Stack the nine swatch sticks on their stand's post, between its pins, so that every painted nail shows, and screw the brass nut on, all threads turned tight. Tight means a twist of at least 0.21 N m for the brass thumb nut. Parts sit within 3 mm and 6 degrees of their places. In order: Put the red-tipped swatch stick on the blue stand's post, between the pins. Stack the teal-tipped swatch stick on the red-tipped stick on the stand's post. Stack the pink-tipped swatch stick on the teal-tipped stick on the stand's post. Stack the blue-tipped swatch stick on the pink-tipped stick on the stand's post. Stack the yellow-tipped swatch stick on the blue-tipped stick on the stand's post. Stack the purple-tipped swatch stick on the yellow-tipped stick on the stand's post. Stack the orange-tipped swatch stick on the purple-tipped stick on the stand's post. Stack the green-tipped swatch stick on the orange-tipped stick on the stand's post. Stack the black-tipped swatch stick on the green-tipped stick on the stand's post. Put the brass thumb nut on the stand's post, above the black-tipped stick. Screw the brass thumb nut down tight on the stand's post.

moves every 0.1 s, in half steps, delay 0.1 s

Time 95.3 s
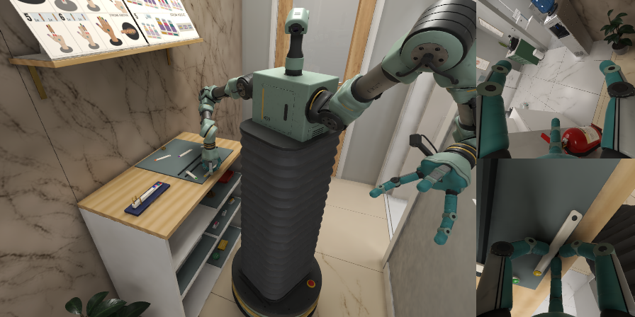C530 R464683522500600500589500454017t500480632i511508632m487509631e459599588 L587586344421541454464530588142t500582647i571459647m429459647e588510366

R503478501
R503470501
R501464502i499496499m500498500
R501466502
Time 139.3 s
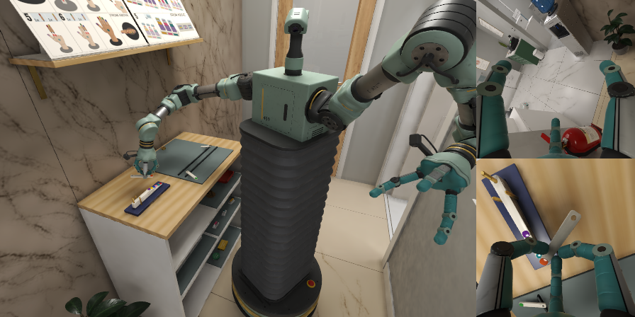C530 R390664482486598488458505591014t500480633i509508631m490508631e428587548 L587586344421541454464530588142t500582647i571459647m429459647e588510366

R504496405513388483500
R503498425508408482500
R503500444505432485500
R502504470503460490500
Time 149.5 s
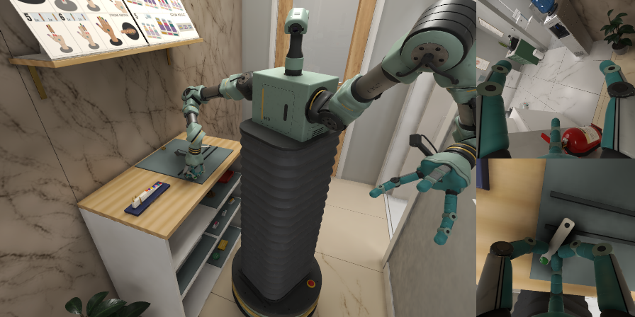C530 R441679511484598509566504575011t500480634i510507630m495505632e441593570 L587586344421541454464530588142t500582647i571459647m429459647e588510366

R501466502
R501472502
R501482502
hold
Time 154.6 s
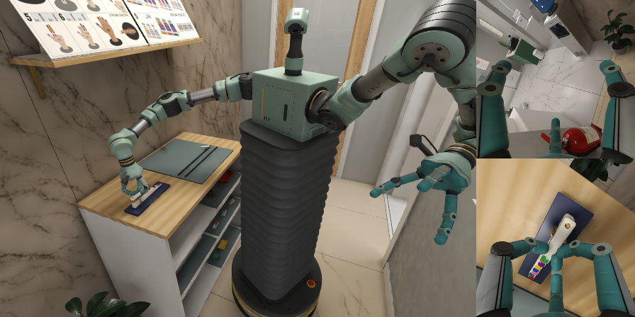C530 R390671462513599494409514539009t500480633i509506630m495505631e425588517 L588587343421541454464530588142t500582647i571459647m429459647e588510366

hold
hold
R501504504
hold
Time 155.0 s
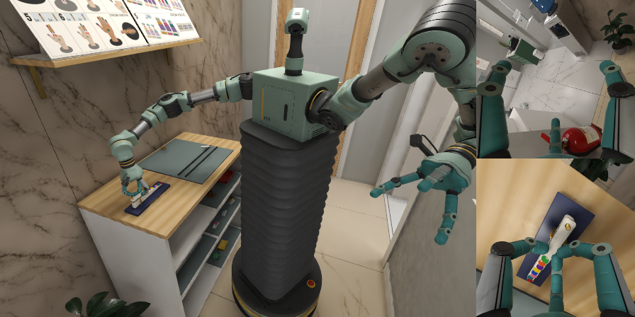C530 R390672462513599494409514539009t500480633i509506630m496505631e425588516 L588587344421541454464530588142t500582647i571459647m429459647e588510366

hold
R501498502
hold
hold
hold
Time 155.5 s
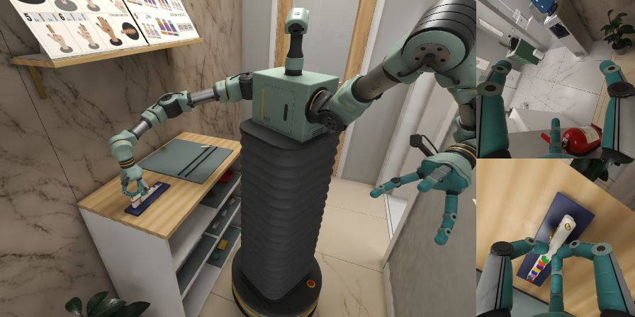C530 R390672462513599494409514539009t500480633i509506630m496505631e425588516 L588586344421541454464530588142t500582647i571459647m429459647e588510366

hold
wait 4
Rt500503498i501500501m499498500
Rt500500498i505503501m493502501
Rt500497500i509505503m486505502
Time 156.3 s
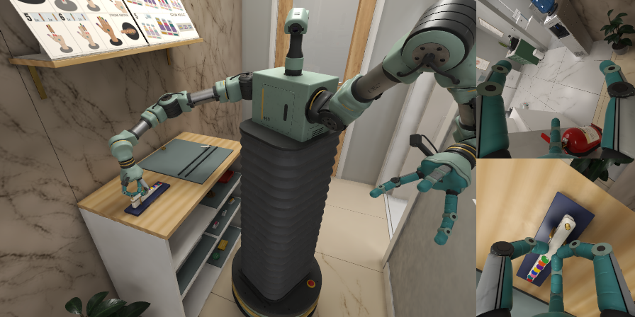C530 R390672462513599494409514539010t500480633i510506630m495505631e425588516 L588586344421541454464530588142t500582647i571459647m429459647e588510366

Rt500496500i510505502m485506502
Ri509505502m487506501
R503496501i508503502m494503501
Ri506502501m498501500
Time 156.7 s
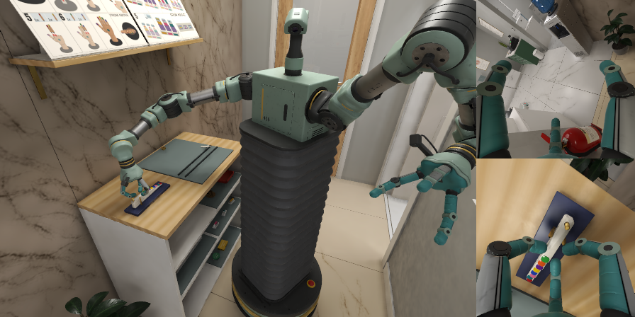C530 R390672462513599494409514539030t500476633i519512632m480511632e425588516 L587586344421541454464530588142t500582647i571459647m429459647e588510366

Ri502500500
R503494503t500501500i499499500
R503488503
R507480512497502503500i498499500
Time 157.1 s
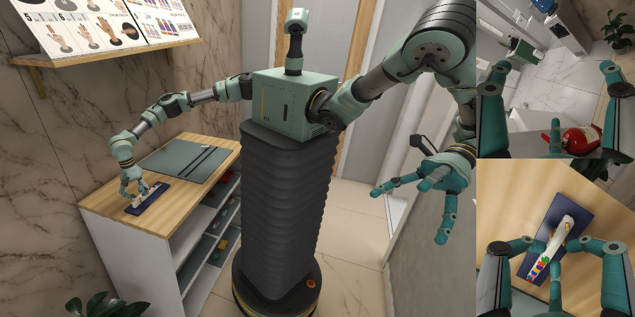C530 R390672462513599494409514539033t500476633i522513633m479512633e425588517 L588587343421541454464530588142t500582647i571459647m429459647e588510366

R513470525496506508500i498498499
R525470553494516513500
R541476583495526517500
R556484614494536519500
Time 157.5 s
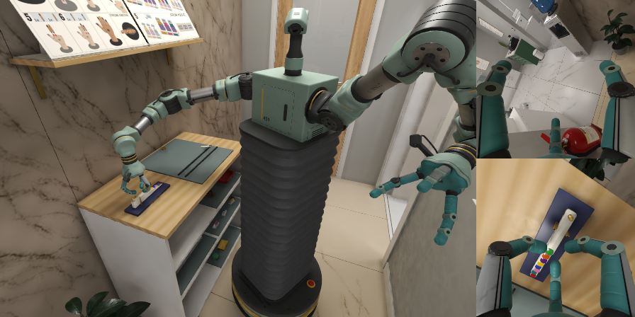C530 R393667469506599491412509546031t500477633i520511633m479512632e424584531 L588587343421541454464530588142t500582647i571459647m429459647e588510366

R567488633492542520500
R574490646492544520500
R576490647494546519500
R576492647499546515500
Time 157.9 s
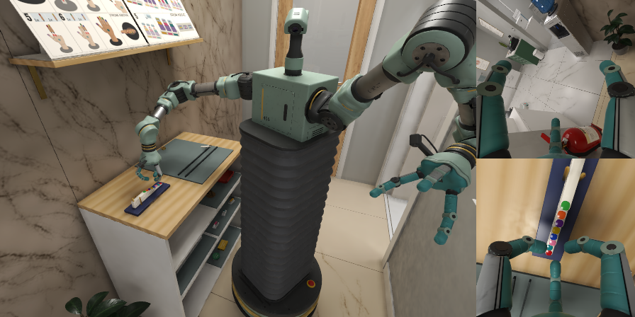C530 R404666493490599488425501566031t500477633i520511632m479512632e433581561 L588586344421541454464530588142t500582647i571459647m429459647e588510366

R575494645501548510500
R574496646503546501500
R572500646505546490500
R571502649505546483500
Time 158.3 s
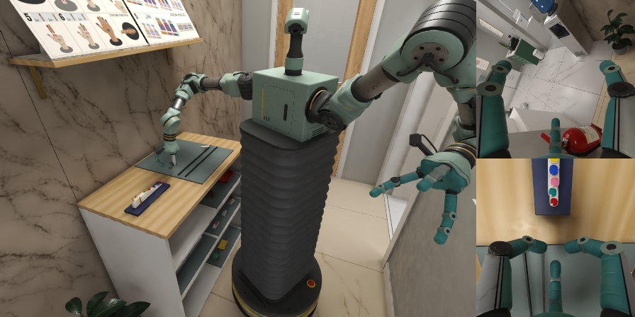C530 R415665515484598492444498583031t500477633i520511632m479512632e446576582 L587586344421541454464530588142t500582647i571459647m429459647e588510366

R571504649505546479500
R571504649505546479500
R571506649505546477500
R571508649505546479500e582460558
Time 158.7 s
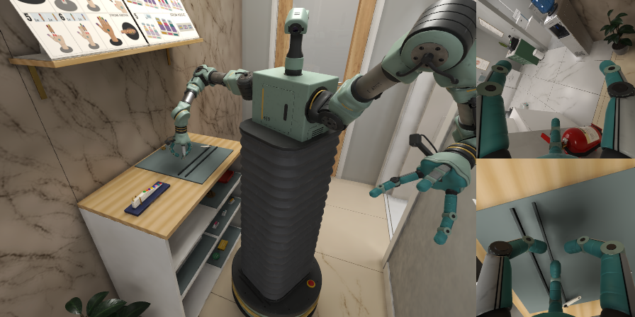C530 R428666543496600498471501596031t500477633i520511632m479512632e460568595 L587586344421541454464530588142t500582647i571459647m429459647e588510366

R570510647503546480500e585462552
R570512647502546482500e585466546
R571514649500546483500e577468536
R569516645501544485500e573472531
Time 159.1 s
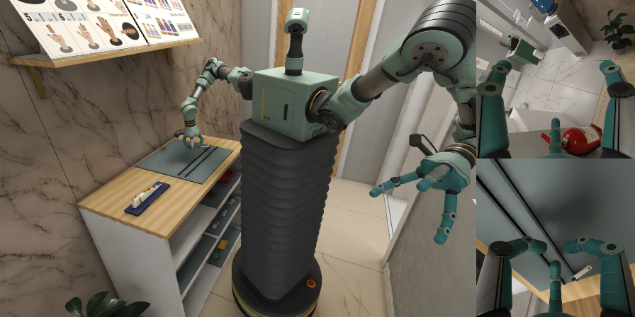C530 R440669569507600499499501600031t500477633i520511632m479512632e475562604 L587586344421541454464530588142t500582647i571459647m429459647e588510366

R565516638499542485500e562482525
R553516613497534486500e547492517
R539516586496526489500
R525518553495516491500
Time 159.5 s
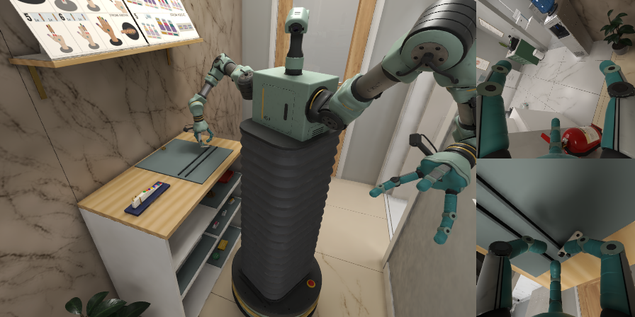C530 R449671588514599496519501598031t500477633i520511632m479512632e484560607 L588586344421541454464530588142t500582647i571459647m429459647e588510366

R514518527
R506514511
R503510501
hold
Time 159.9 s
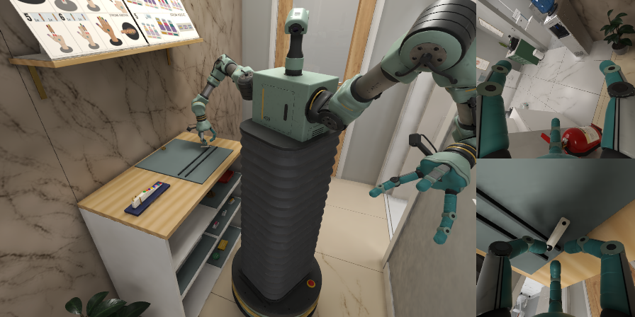C530 R451675593516598493524503597031t500477633i520511632m479512632e483561607 L587586344421541454464530588142t500582647i571459647m429459647e587510366

hold
hold
hold
hold
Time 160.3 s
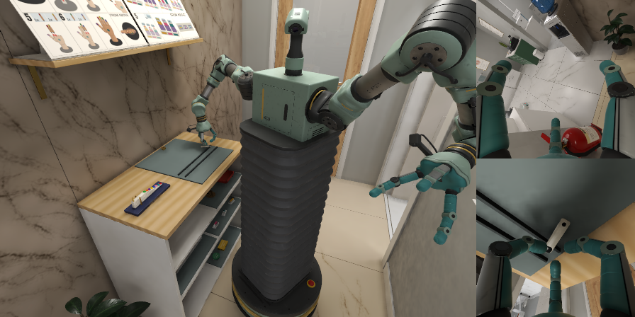C530 R451675593516598493524503597031t500477633i520511632m479512632e483561607 L587586344421541454464530588142t500582647i571459647m429459647e587510366

hold
R502498499
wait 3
R504506499501498502500
R505516496
R507522495
R506524498501498502500
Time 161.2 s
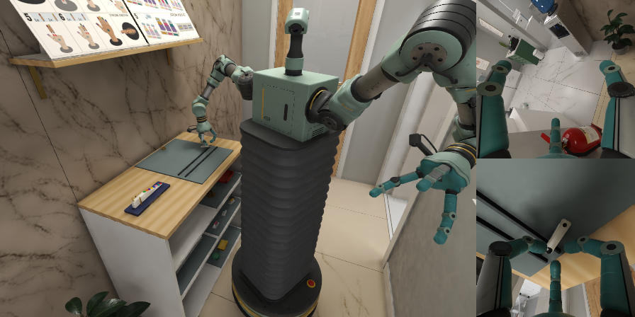C530 R452677592516599494523502597031t500477633i520511632m479512632e482562607 L587586344421541454464530588142t500582647i571459647m429459647e587510366

R504518499
R504512499
hold
hold
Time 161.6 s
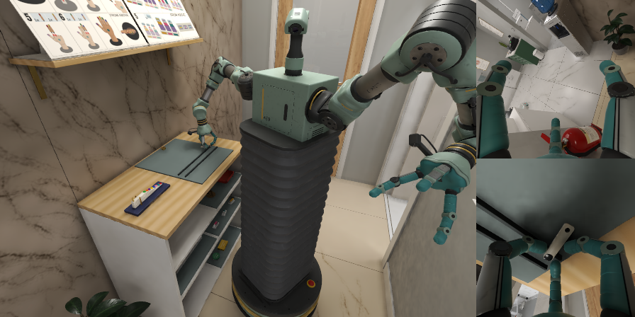C530 R452680592515599494522502597031t500477633i520511632m479512632e480563606 L587586344421541454464530588142t500582647i571459647m429459647e587510366

hold
Rt500504500i496498500m504498500
hold
Rt500504500i496498500m504498500
Rt500503500i496498500m504498500
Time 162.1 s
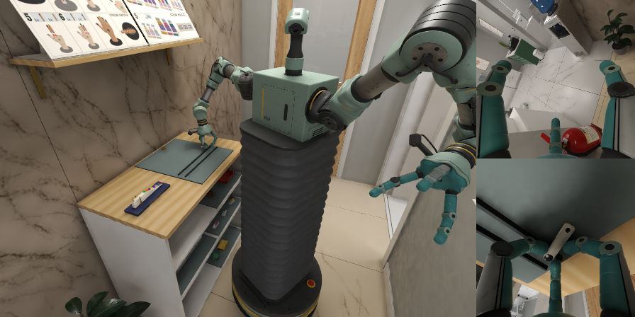C530 R452680592515599494522502597024t500480632i517510633m482510633e481563606 L587586344421541454464530588142t500582647i571459647m429459647e587510366

Rt500498500i496498500m504498500
Ri500499500m504497500
Ri501500500m504497500
Rm504497500
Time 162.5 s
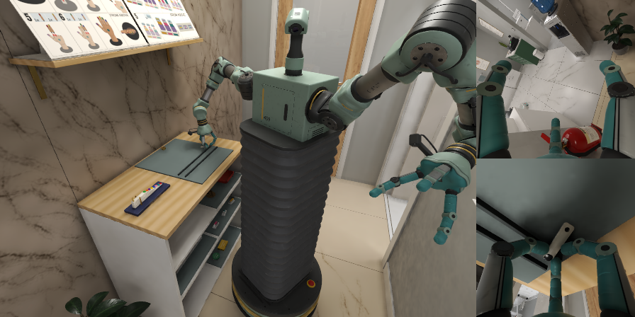C530 R452680592515599494522502597020t500479632i515509633m487508633e481563606 L587586344421541454464530588142t500582647i571459647m429459647e587510366

Rm504497500
Rm504497500
Rt500503499i497498498m501499498
Rt500505498i495497497m502498497
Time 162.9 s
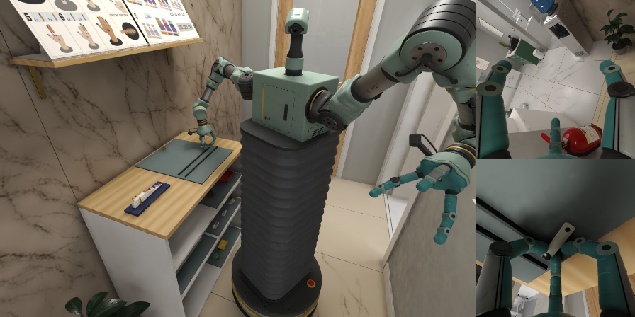C530 R452680592515599494522502597019t500478632i516509633m490506633e480563606 L587586344421541454464530588142t500582647i571459647m429459647e587510366

R503496501
R503492501m502497498
R503482501i498498499
R503472501i499498500
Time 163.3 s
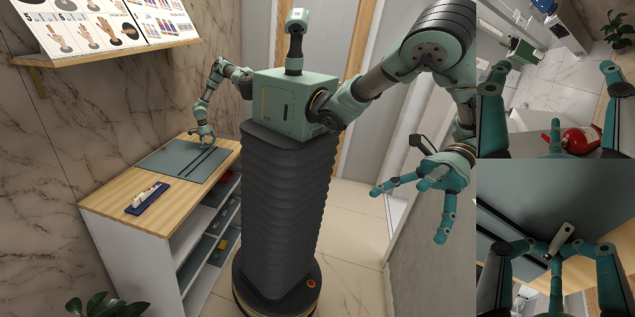C530 R452680592515599494522502597015t500480632i512508631m490507632e481563606 L587586344421541454464530588142t500582647i571459647m429459647e587510366

R503466501i500499500m501496499
R503464501
R502468499
R502476499
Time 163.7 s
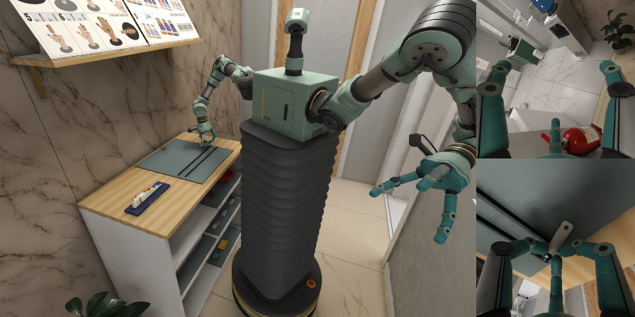C530 R452674592515599494522502597015t500480633i512508631m491507632e484560607 L587586344421541454464530588142t500582647i571459647m429459647e587510366

hold
hold
hold
R497498503501504502500t500504498i501499501m500495499
R488500507502508506500e508508504
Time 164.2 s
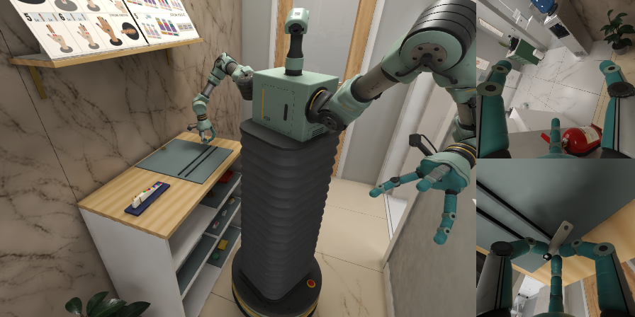C530 R452673592515599494522502597015t500480633i512508631m491507632e485559607 L587586344421541454464530588142t500582647i571459647m429459647e587510366

R469504515507518514500
R456508520509526520500
R454514521510526522500
R461518516509522518500
